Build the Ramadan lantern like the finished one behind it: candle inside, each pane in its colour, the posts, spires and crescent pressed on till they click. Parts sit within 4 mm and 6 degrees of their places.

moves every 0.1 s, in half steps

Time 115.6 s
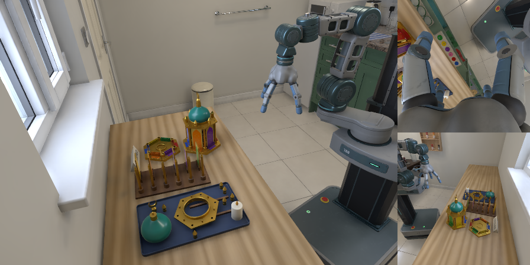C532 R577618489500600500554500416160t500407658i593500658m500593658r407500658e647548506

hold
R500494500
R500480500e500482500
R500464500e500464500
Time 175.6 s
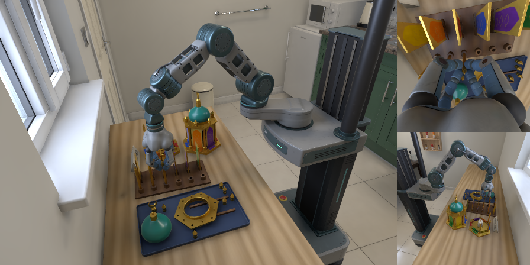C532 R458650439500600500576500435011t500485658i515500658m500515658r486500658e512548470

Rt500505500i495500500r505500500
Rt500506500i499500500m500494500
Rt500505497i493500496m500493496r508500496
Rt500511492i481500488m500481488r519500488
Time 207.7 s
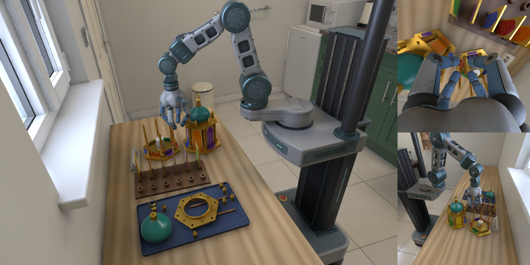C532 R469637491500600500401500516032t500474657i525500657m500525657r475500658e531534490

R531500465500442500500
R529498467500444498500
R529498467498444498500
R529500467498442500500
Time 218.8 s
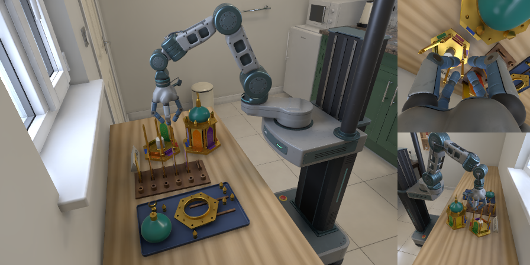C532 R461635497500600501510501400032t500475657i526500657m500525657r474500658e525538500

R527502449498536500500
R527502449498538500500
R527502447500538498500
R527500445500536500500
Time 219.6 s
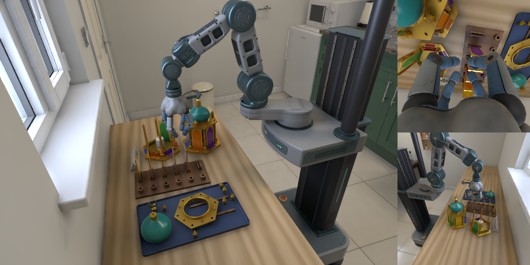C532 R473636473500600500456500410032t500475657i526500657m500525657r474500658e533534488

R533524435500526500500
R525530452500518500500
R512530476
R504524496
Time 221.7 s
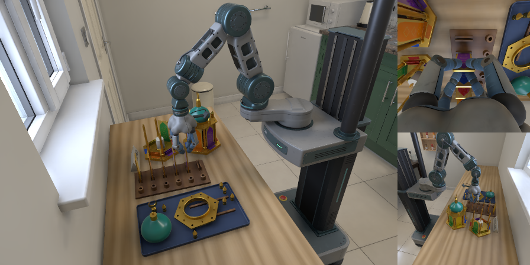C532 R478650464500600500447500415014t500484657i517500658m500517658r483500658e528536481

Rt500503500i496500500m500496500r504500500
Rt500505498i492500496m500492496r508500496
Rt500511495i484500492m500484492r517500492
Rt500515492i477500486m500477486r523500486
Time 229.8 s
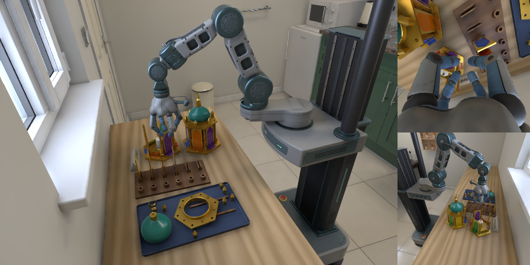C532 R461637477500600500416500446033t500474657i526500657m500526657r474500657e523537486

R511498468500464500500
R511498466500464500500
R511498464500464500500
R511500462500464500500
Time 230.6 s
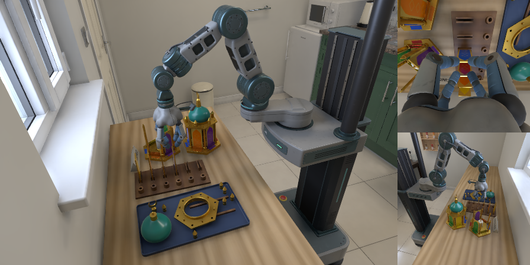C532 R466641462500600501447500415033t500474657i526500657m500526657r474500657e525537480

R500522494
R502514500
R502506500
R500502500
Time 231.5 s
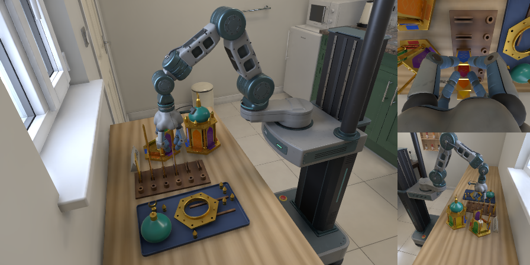C532 R466643461500600500447500415033t500474657i526500657m500526657r474500657e523538479

R500528500
R500534500
R500528502
R500516500
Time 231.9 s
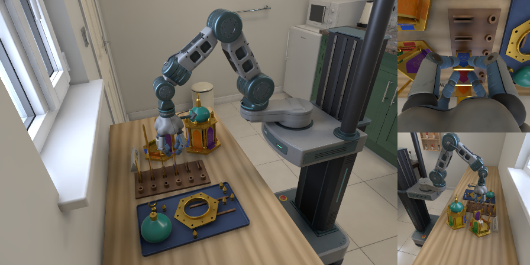C532 R466649461500600500447500415033t500474657i526500657m500526657r474500657e520539478

R500506500
hold
Rt500505501i494500500m500494500r506500500
Rt500511501i488500500m500488500r512500500
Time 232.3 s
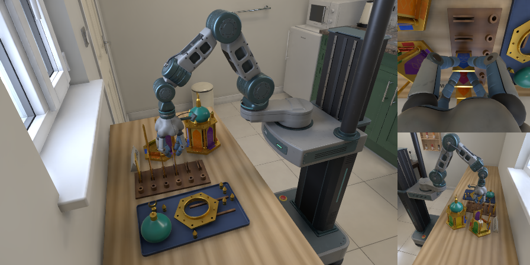C532 R466650461500600500447500415029t500476657i524500658m500524657r476500658e520540478

Rt500511500i488500500r512500500
Rt500503498i496500498m500496498r505500498
Rt500508496i488500494m500488494r512500494
Rt500503499i495500498m500496498r505500498
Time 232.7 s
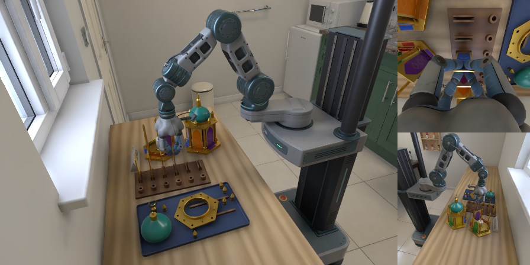C532 R466650461500600500447500415010t500485656i514500656m500514655r487500656e520540478

Rt500509497i487500495m500487495r513500495
Rt500513494i480500490m500481490r519500490
Rt500515492i478500486m500478487r522500486
Ri479500487
Rt500513493
Rr521500487
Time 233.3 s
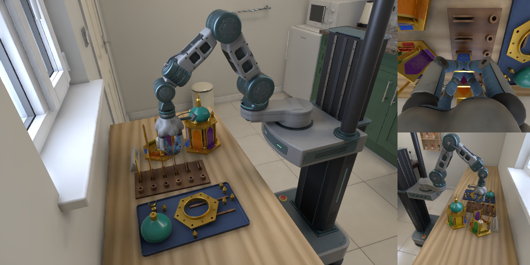C532 R466650461500600500447500415006t500487656i512500656m500512656r488500656e520540478

hold
R500498500
R500488500
R500476500
R500464500
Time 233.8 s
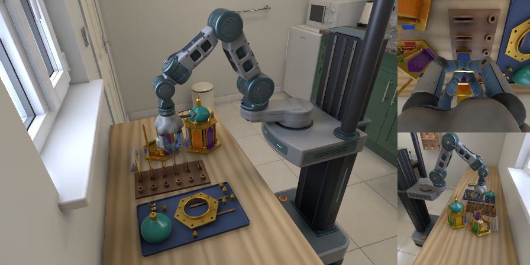C532 R466647461500600500447500415006t500487656i512500656m500512656r488500656e521539478

R500454500
R500434500
R498416502
R488408512
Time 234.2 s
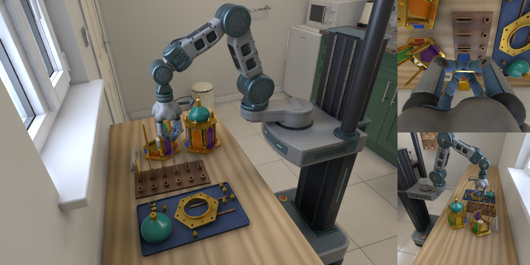C532 R465632462499600500447500415006t500487656i512500656m500512656r488500656e528536480

R474410525500498498500
R451426545
R435446561
R425464569500498500500
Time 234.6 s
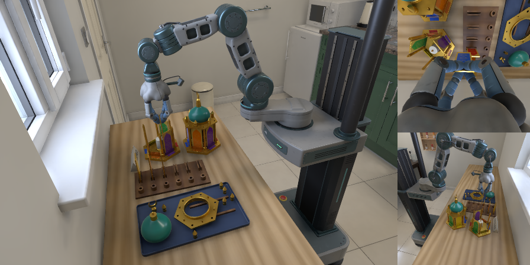C532 R454617472500600500448500415006t500487656i512500656m500512656r488500656e525536483

R421472571500498500500
R421474573500498500500
R421478573500498500500
R423486573500498500500
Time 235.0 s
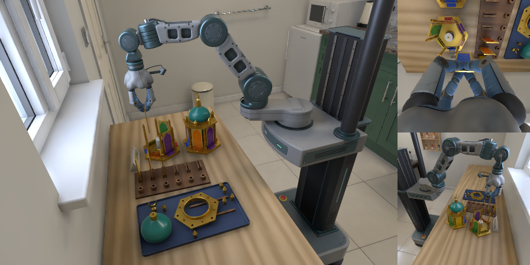C532 R438611487501600500449500414006t500487656i512500656m500512656r488500656e511544489

R427498569500498502500
R443524559500498502500
R465552547
R485578528
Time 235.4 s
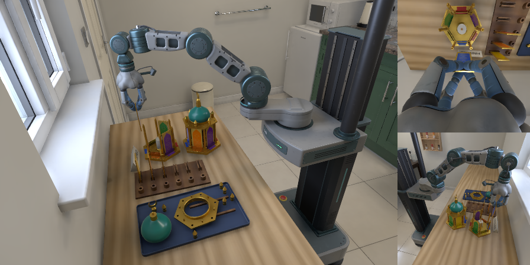C532 R427618498501600500450500413006t500488656i512500656m500512656r488500656e499556495

R502596516
R512596506
R514584504
R510560502
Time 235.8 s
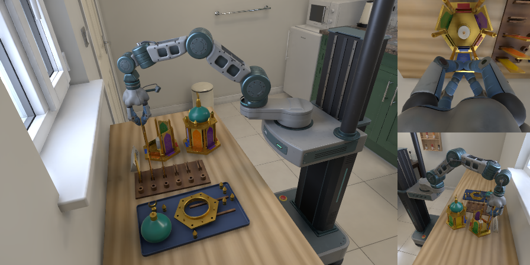C532 R429638500500600500450500413006t500487656i512500656m500512656r488500656e499556496

R508540500
R506522500
R504512500
hold
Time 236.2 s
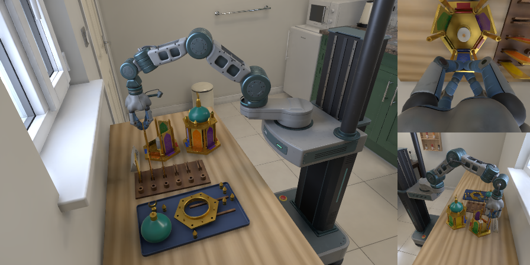C532 R430642500500600500450500413006t500487656i512500656m500512656r488500656e499556496

hold
hold
R500500500
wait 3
R500500500500498500500
R500504500500494500500
R502508500
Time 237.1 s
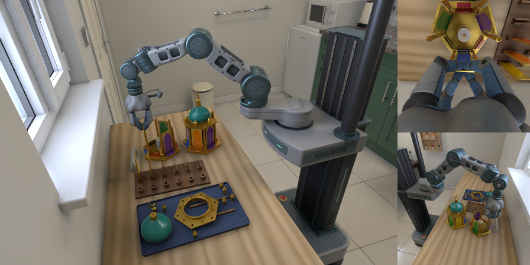C532 R430643500500600500452500412006t500488656i512500656m500512656r488500656e499556496

R502510500
R500510500
R500510500i479501487m499480488r521501487
R500512500i479501487m499480488r521501487
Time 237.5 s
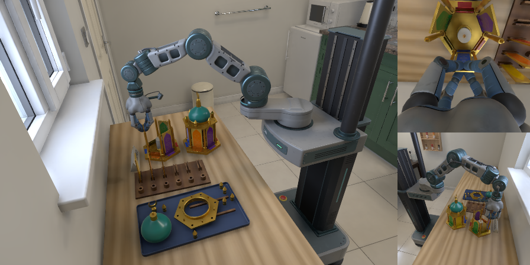C532 R430645500500600500453500412006t500488656i512500656m500512656r488500656e499557496

R500512500i479501487m499480488r521501487
R500510500i479501487m499480488r521501487
R500510500i479501487m499480488r521501487
R500510500i479501487m499480488r521501487
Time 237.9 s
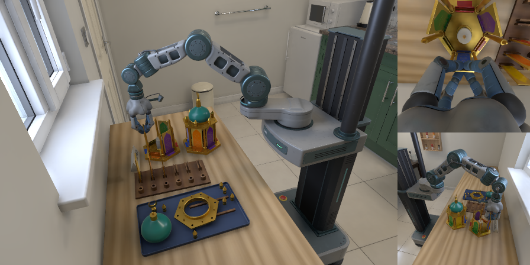C532 R430647500500600500453500412006t500488656i512500656m500512656r488500656e498558496

R500512500i479501487m499480488r521501487
R500512500i479501487m499480488r521501487
R500508500i479501487m499480488r521501487
R500500500i479501487m499480488r520501487
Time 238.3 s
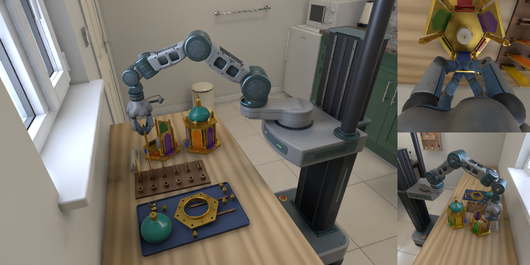C532 R430649500500600500453500412006t500488656i512500656m500512656r488500656e498558496

Ri479501487m499480488r520501487
Ri479502487m499480488r521502487
Ri479502487m499480488r521502487
Ri479502487m499480488r521502487
Ri479502487m499480488r520502487
Rt500510494i483501490m499484490r517501490
Rt500504498i493501497m500494497r507501497
Rt500499500i501500500m500501500r499500500
Rt500497500i503500500m500503500r497500500
Rt500495500i505500500m500505500r495500500
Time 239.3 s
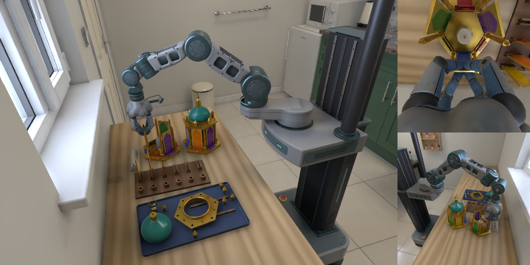C532 R430649500500600500453500412010t500486656i514500657m500514656r486500657e498558496

Rt500489500i511500500m500511500r488500500
Rt500488501i513500501m500513501r487500501
Rt500493501i508500501m500508501r491500501
R500496500r497500501
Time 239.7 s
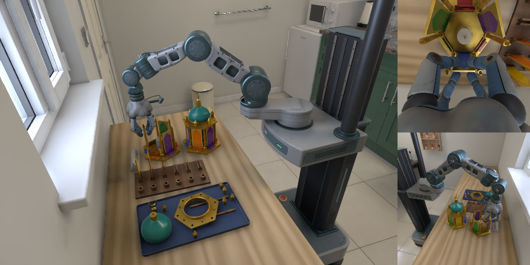C532 R430649500500600500453500412033t500474657i525500657m500526657r475500657e498558496

R500476500
R502452500
R508446488
R517456472
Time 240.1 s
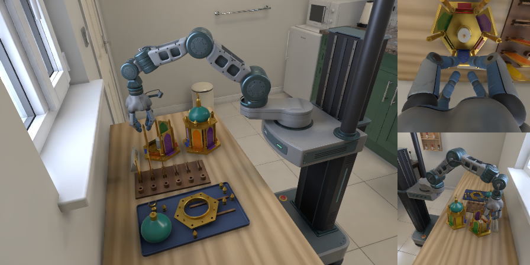C532 R431641499500600500453500412032t500474657i526500657m500526657r475500658e500555496

R529474445500502500500
R542486421
R550492409500504500500
R552494407500506498500
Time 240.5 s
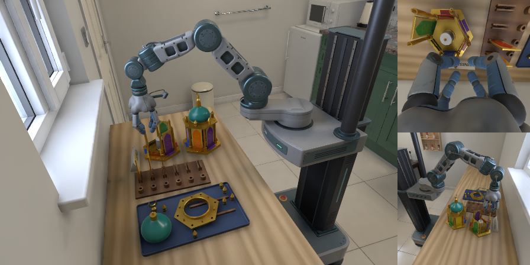C532 R439637484499600500451499413032t500474657i526500657m500526657r475500658e507547488

R552496407500506498500
R552498407500504498500
R548506415500504498500
R539518429
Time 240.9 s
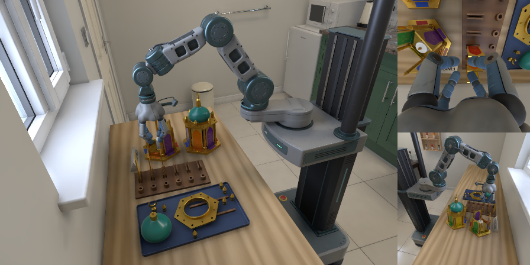C532 R450637465500600500448500415032t500474657i526500657m500526657r475500658e514542479

R525526454
R512528478
R502522496
R500514500
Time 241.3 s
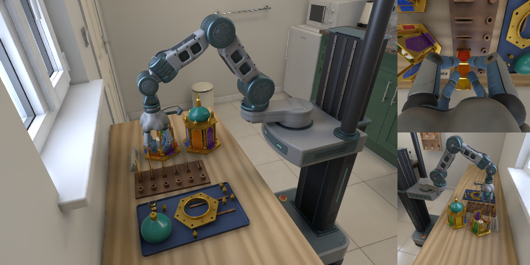C532 R454643459500600500447500415032t500474657i526500657m500526657r475500658e515543475

R500506500
hold
hold
hold
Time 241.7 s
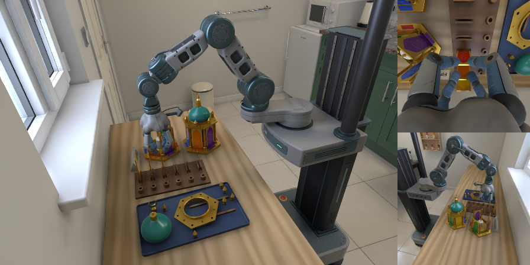C532 R454643459500600500447500415032t500474657i526500657m500526657r475500658e514543475

hold
R500514500
R500528500
R500534500
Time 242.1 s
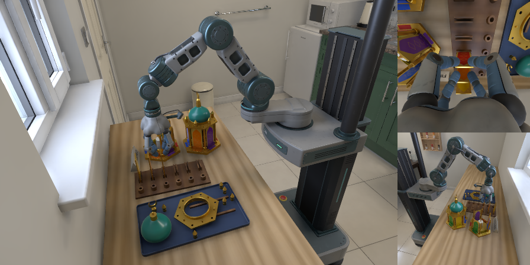C532 R454647459501600500447500415032t500474657i526500657m500526657r475500658e513544475

R500528500
R500516500
hold
hold
Rt500505500i494500500m500495500r506500500
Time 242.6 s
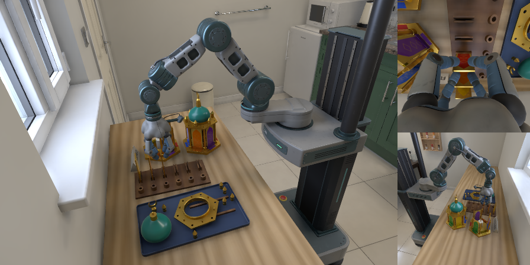C532 R454650459500600500447500415032t500474657i526500657m500526657r475500658e511545475

Rt500511500i488500500m500489500r512500500
Rt500511500i488500500m500489500
Rt500505500i495500500m500493500r506500500
Rt500504500i496500500m500495500r504500500
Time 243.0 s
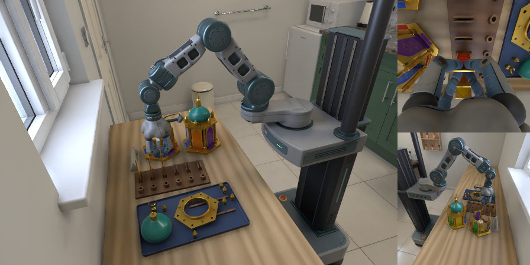C532 R454650459500600500447500415012t500485657i515500658m500516657r485500658e511545475

Rt500503499i495500497m500496498r506500497
Rt500509495i485500492m500487493r515500492
Rt500513492i478500486m500480487r523500486
Rt500513492i479500487m500480487r522500486
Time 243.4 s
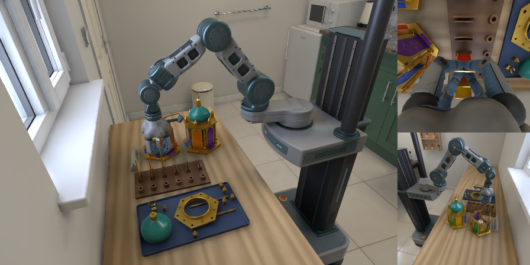C532 R454650459500600500447500415007t500487656i512500656m500513656r488500657e511545475

hold
hold
R500488500
R500474500
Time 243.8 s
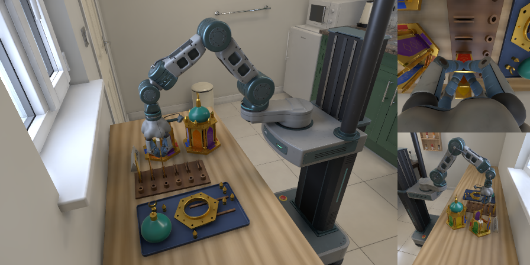C532 R454649459500600500447500415006t500488656i512500656m500512655r488500656e512545475

R500460500
R500450500
R500432504
R502416512
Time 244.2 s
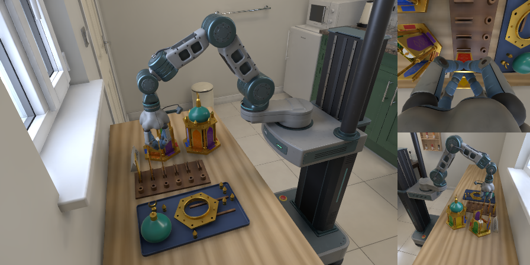C532 R454638459500600500447500415006t500488656i512500656m500512655r488500656e516542476

R509416538
R517426564500498500500
R520440588
R524450598
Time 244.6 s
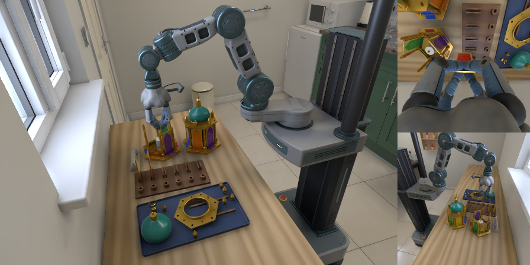C532 R457622471500600500448500414006t500488656i512500656m500512655r488500656e525537483

R524458600500498500500
R524460602500496500500
R524464602
R522474600500498498500
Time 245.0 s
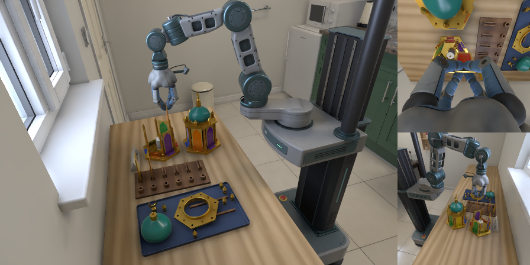C532 R461614493499600499450499414006t500488656i512500656m500512655r488500656e533534494

R514502586
R507532566502498498500
R497566540
R490590518
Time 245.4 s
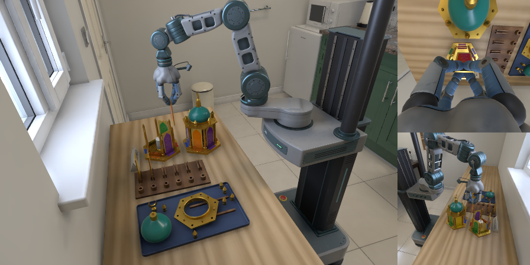C532 R463620508500600500451500413006t500488656i512500656m500512655r488500656e532535500

R484598506
R484592498
R488570496500500502500
R494546496
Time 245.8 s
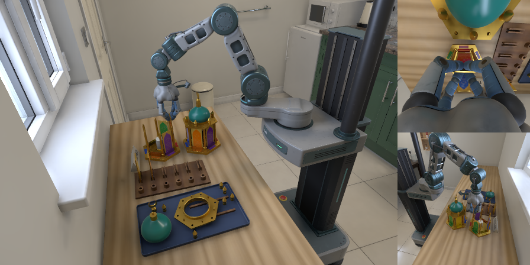C532 R460639508501600500451500413006t500488656i512500656m500512655r488500656e522538501

R496524498
R498512498
hold
hold
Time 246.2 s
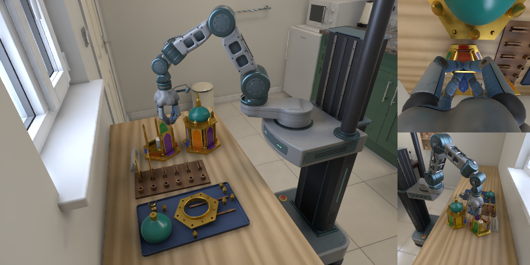C532 R460642508500600500451500413006t500488656i512500656m500512655r488500656e521539501

R500500500
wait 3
R500500500
R498504502500498500500
R498508504
R498510502500498500500
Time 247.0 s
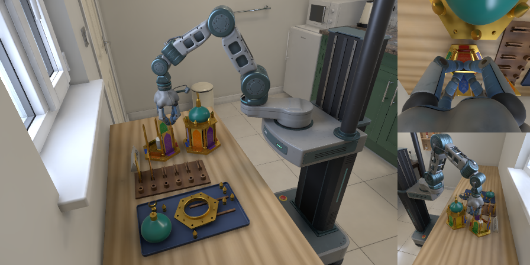C532 R459643508500600500452500412006t500488656i512500656m500512655r488500656e520540501

R500510500
R500510500
R500510500
R500512500
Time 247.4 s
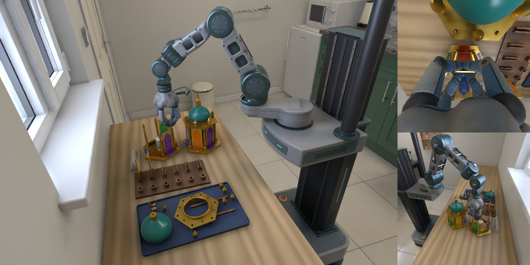C532 R459645508500600500452500412006t500488656i512500656m500512655r488500656e519540502

R502512500
R502512500
R500510500
R500510500
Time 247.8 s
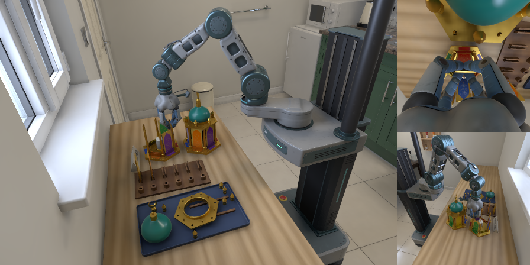C532 R459648508500600500452500412006t500488656i512500656m500512655r488500656e518541502

R500510500
R500508500
R500506500
R500500500
